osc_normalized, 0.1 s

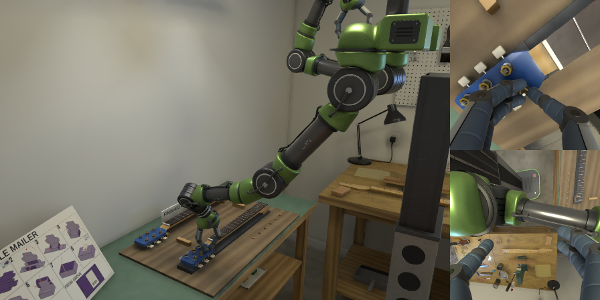R 222 -274 1747, -17 4 -98, 99 0 -17, 90, tips 0 -54 146, 12 53 147, -12 53 147. L 582 213 926, 2 1 -100, -68 -73 -2, 1, tips 0 12 144, 12 -7 146, -12 -6 146. Base. Camera -156 1220 1672, 53 -81 -27, -84 -55 1

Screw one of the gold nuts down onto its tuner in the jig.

[0.000, 0.000, 0.000, 0.000, 0.000, 0.000, -0.43, 0.000, 0.000, 0.000, 0.000, 0.000, 0.000, 0.000, 0.000, 0.000, 0.000, 0.000, 0.005, -0.003, 0.005, -0.345, 1.00, 0.000, 0.000, 0.000, 0.000, 0.000, 0.000, 0.000, 0.000, 0.000, 0.000, 0.000, 0.000]
